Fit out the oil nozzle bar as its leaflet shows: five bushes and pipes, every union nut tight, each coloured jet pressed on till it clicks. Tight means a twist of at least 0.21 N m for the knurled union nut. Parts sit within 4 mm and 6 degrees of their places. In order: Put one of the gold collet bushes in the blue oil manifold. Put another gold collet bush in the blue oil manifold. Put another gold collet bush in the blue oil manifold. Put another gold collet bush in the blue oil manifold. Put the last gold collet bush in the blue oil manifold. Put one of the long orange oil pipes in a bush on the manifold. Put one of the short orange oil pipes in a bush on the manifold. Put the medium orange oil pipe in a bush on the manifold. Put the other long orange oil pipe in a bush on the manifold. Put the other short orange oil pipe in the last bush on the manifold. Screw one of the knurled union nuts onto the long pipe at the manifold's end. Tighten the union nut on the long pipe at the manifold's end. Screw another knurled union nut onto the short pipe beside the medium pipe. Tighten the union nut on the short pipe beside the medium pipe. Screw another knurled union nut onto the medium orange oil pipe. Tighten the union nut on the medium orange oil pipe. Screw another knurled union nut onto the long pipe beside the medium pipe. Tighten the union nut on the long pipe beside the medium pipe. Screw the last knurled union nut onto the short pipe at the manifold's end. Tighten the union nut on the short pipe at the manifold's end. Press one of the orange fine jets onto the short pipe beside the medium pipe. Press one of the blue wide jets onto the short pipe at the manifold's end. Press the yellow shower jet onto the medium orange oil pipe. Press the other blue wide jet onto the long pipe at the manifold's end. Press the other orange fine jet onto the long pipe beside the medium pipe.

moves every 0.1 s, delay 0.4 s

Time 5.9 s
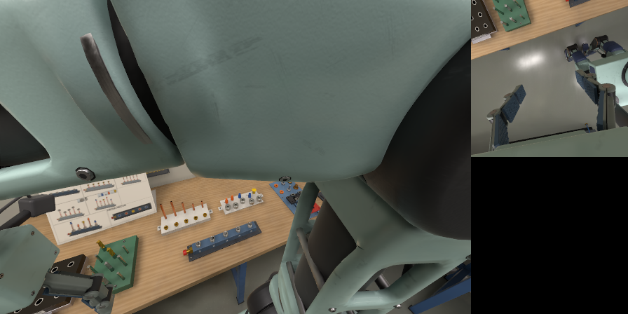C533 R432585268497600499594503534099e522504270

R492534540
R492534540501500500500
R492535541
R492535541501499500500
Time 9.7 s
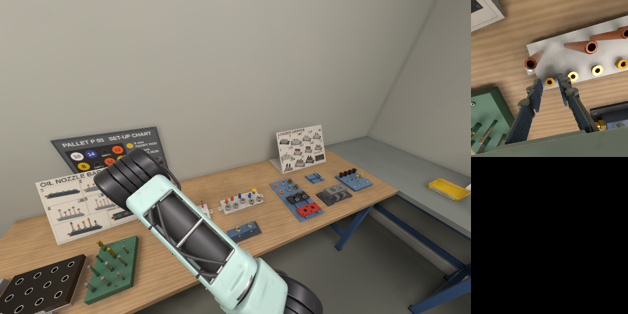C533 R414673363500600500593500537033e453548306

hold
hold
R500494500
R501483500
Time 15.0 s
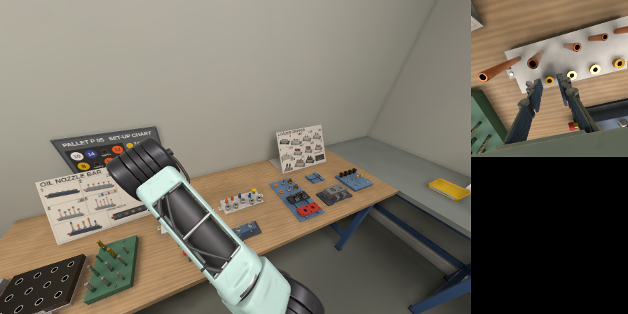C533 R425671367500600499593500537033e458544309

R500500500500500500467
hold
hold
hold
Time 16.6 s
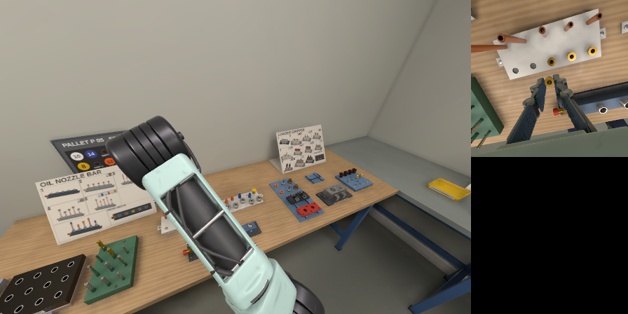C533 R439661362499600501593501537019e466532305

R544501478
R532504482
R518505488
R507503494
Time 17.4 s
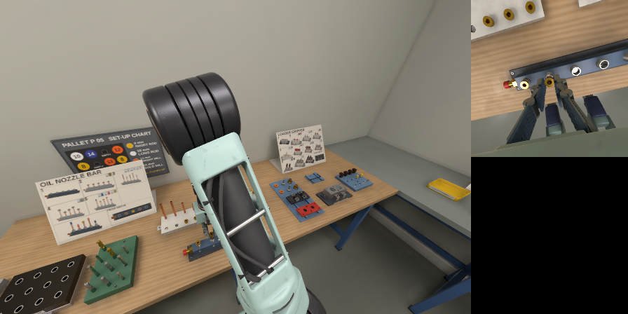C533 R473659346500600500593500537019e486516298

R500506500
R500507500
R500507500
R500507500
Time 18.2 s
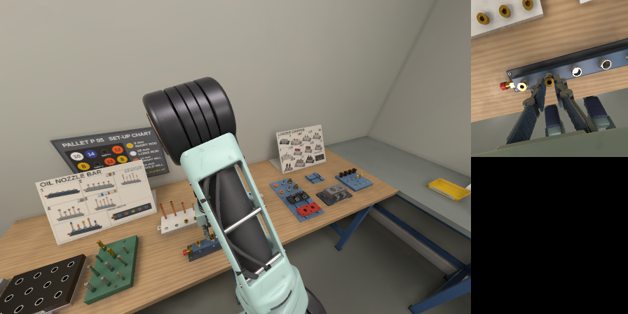C533 R473663346500600500593500537019e485518301

hold
R499501500500500500514
hold
hold
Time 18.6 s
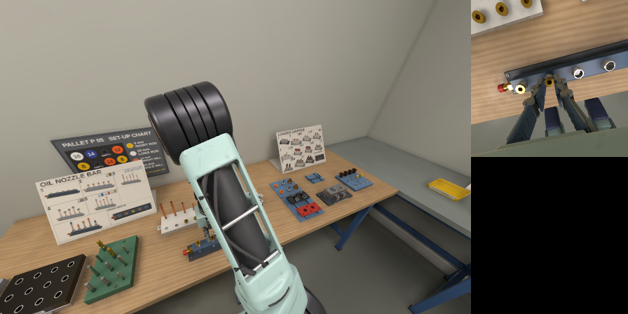C533 R473665346500600500593500537019e484519303

hold
hold
hold
R499495501e498498494
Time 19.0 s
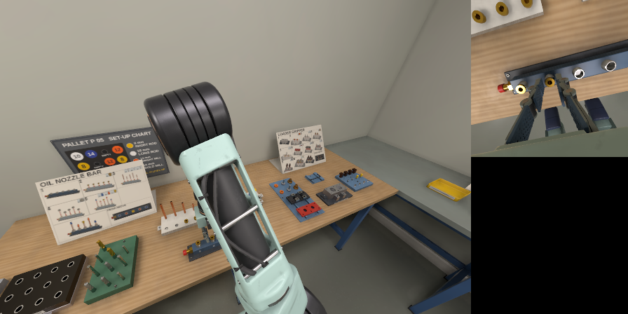C533 R473665346500600500593500537032e484520303

R498485502
R489480507
R476483515
R465491521
R460498525
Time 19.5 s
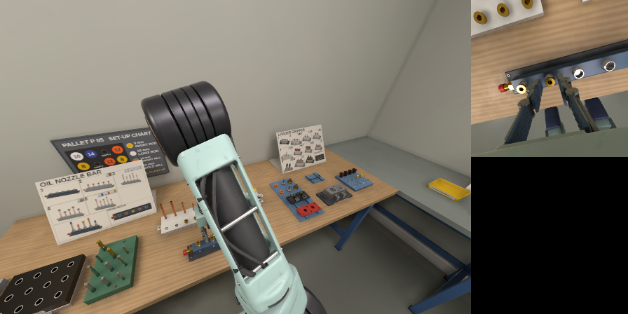C533 R473664346500600500593500537033e483519302

R459503526
R461507526
R462512526
R463516527
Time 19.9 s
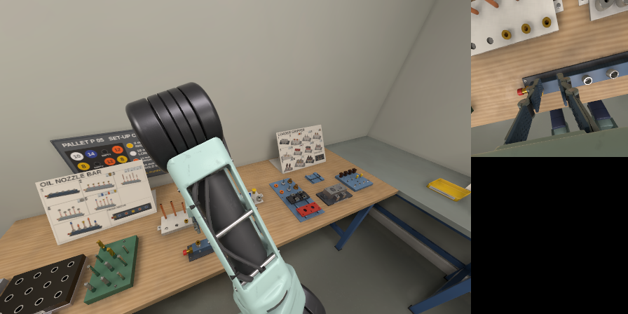C533 R462658353500600500593500537033e481519299

R470519524
R479520520
R488520513
R495519506
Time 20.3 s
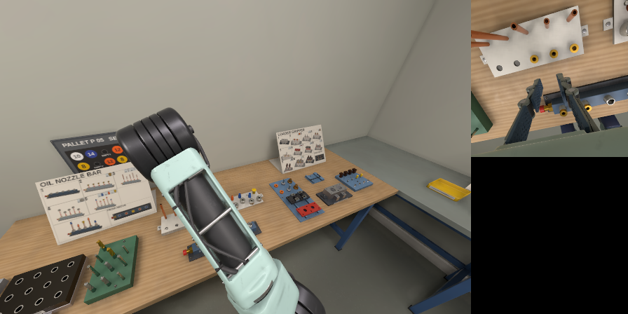C533 R445661364501600499593500537033e470529305

R499514501
hold
hold
hold
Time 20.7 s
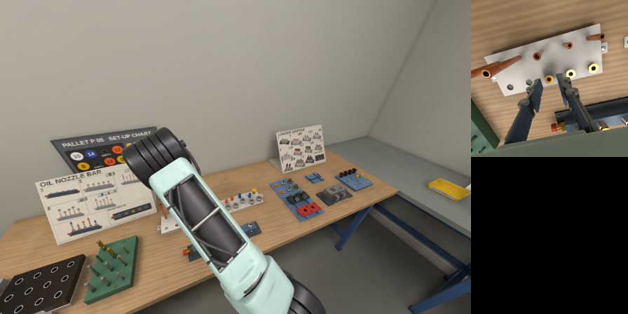C533 R437670372501600499593500537033e463540312

R500500500500500500467
hold
hold
hold
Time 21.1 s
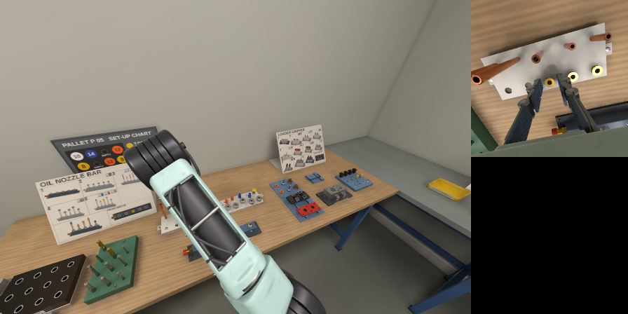C533 R436672372500600500593500537033e463542314

hold
hold
R501495500
R502486500
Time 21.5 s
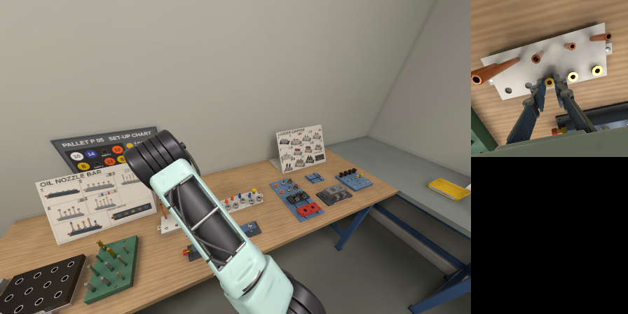C533 R436672372500600500593500537020e463542314

R509478497
R522476493e513477487
R534478489
R542483486
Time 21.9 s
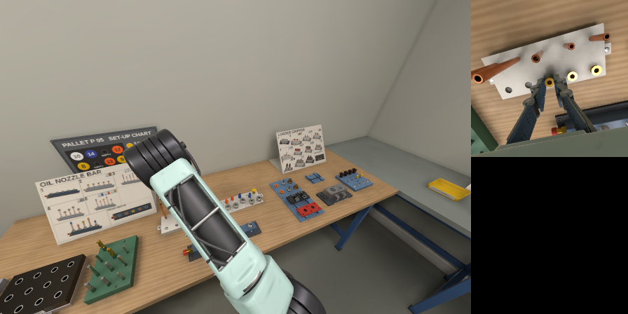C533 R437671372500600500593500537019e463542313

R546488485
R546492484
R547494483
R547496483
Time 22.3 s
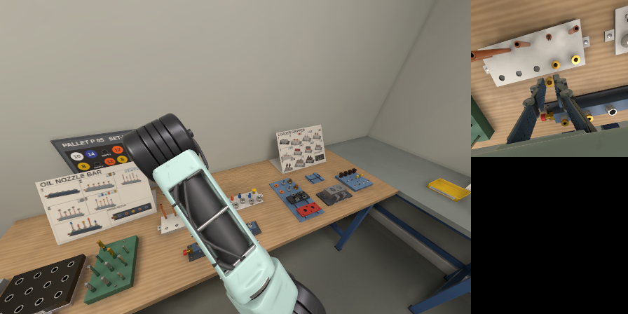C533 R447662368499600500593500537019e469533309

R546498483
R545499481
R538501482
R526504485
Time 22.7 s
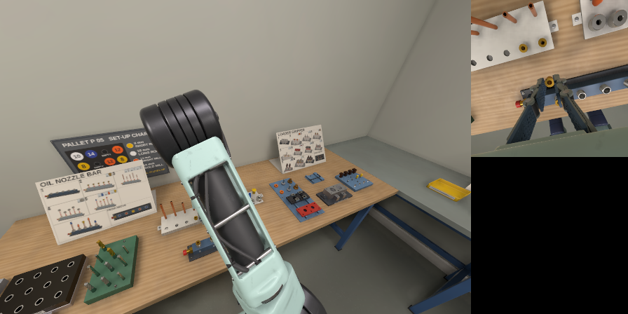C533 R468658361499600500593501537019e480523305

R514505490
R505503496
hold
R500500500
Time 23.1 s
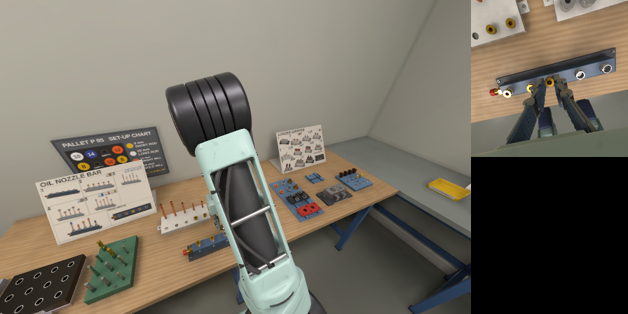C533 R485658354499600500593501537019e490517303

hold
R500502500
R500505500
R500507499
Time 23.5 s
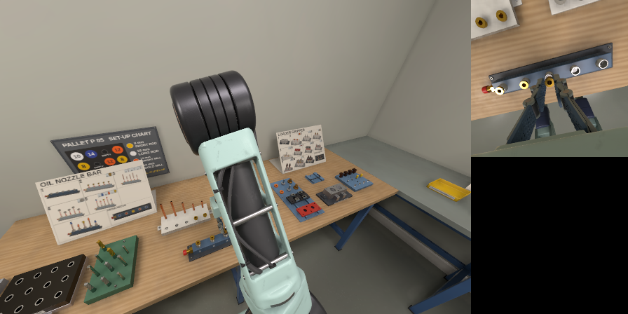C533 R488659352500600500593500537019e492516303

R500506499
R501506500
R501508500
R500508500
R500507500
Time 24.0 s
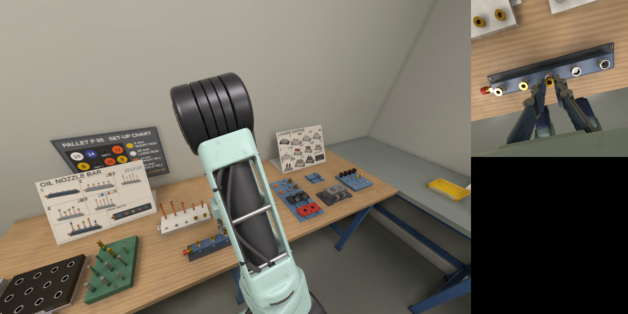C533 R487661352500600500593500537019e491517304

R500504500
R500502500
hold
hold
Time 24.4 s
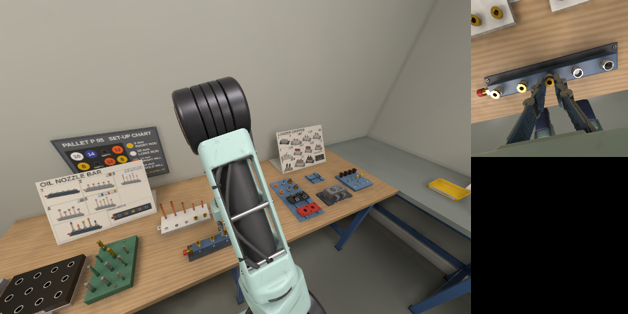C533 R488664352500600500593500537019e490519307

R500501500500500500514
hold
hold
hold
R499495501
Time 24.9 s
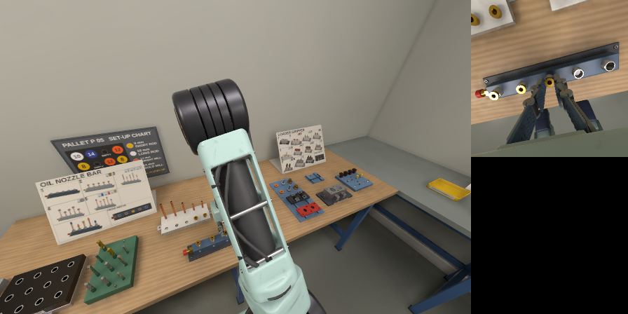C533 R488665352500600500593500537019e490519308

R497485502
R488481507
R474485515
R464493523e479509500
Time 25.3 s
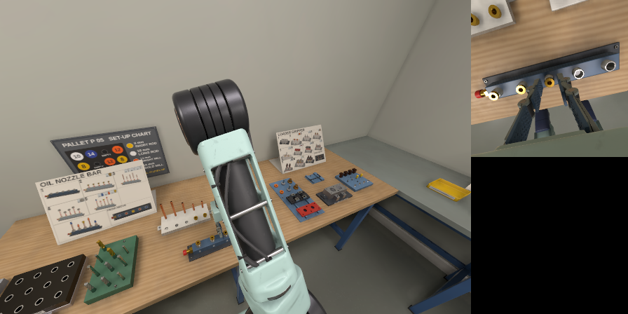C533 R488665352500600500593500537033e490519308

R460500525
R458505525
R459508525
R460511525
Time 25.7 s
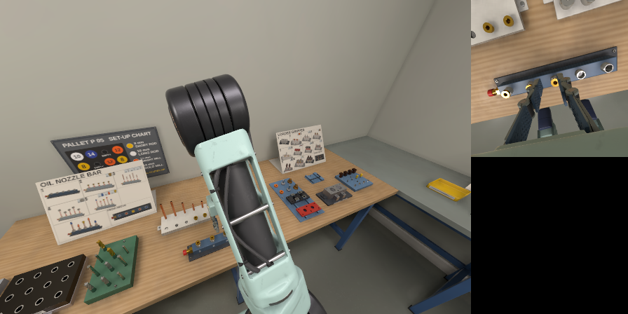C533 R482659355500600500593500537033e489518304

R460513524
R465515521
R473517517
R484518510
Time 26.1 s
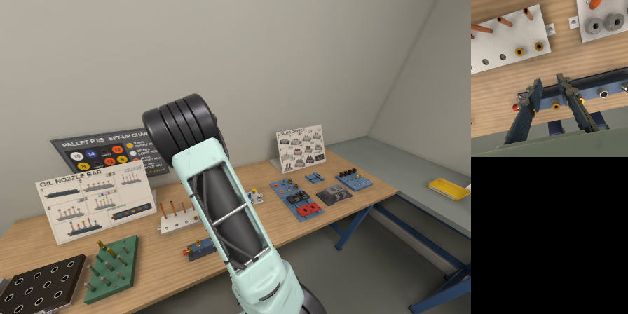C533 R464660366500600499593500537033e478526308

R493519504
R499515501
hold
hold
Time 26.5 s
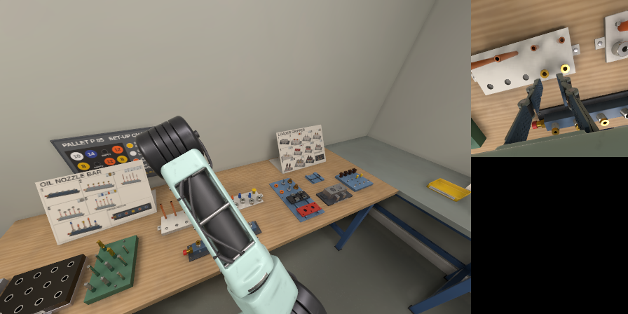C533 R450667375501600499593500537033e469537315

hold
hold
R500500500500500500467
hold
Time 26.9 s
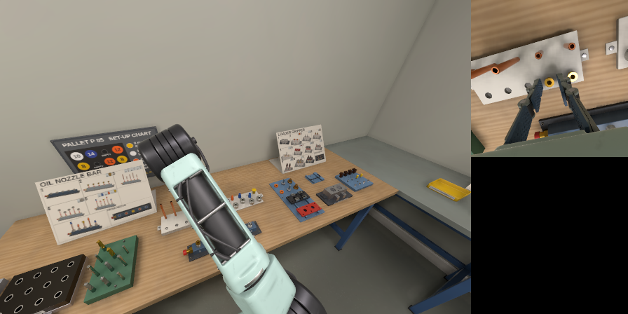C533 R448673376500600499593500537033e467541317

hold
hold
hold
hold
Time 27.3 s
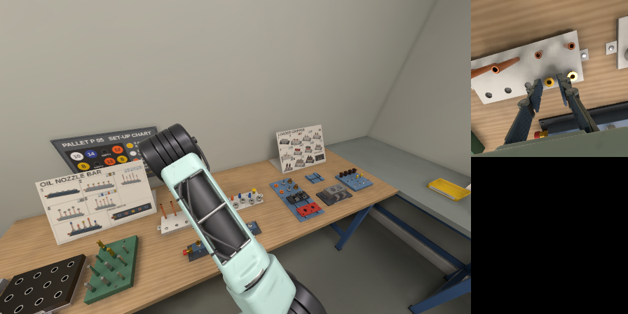C533 R448672376500600500593500537032e468540317

R500495500
R501485500
R510477497
R525476493500500500500
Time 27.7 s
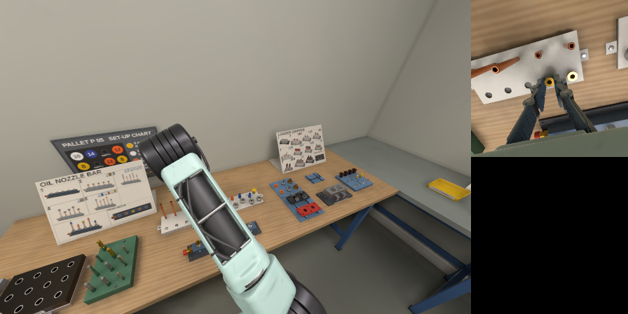C533 R448672376500600500593500537019e468540317

R537480490e520476489
R545484488e522477490
R548489486
R549492485
